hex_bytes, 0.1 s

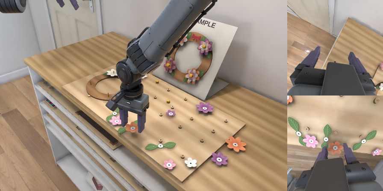R -34 559 638, 0 100 0, 89 0 -46, 53. L -409 390 1436, 22 89 39, 87 0 -49, 94. Base. Camera 612, 0 57 82, 100 0 0

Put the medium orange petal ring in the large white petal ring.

8AF7677A1800800800757800800800800800800000800800800
